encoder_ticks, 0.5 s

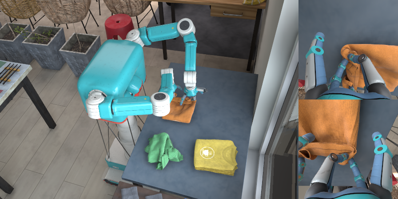R joints 94 4 -86 92 85 -68 -28, 295 137 57, 0 16 -99, -71 70 11, 0, tips 0 -7 122, 75 0 121, 0 6 124, -75 0 122. L joints 102 38 -109 103 -82 65 34, 425 140 55, 0 15 -99, 70 -70 -11, 1, tips 0 7 123, 76 0 122, 0 -7 123, -75 0 122. Torso joints 414. Base. Camera 700 -1000 1369, -30 60 -74, 94 32 -12
3122,2094,1069,3095,3012,1275,1732,0,0,-7,122,75,0,121,0,6,124,-75,0,122,3213,2479,811,3216,1117,2788,2435,1,0,7,123,76,0,122,0,-7,123,-75,0,122,414,0,0,2048

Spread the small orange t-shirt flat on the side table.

3165,2118,1099,3114,3079,1196,1723,0,0,22,97,76,0,121,0,-35,79,-76,0,122,3238,2506,848,3231,1162,2770,2417,0,0,-23,96,76,0,122,0,32,81,-75,0,122,415,0,0,2048
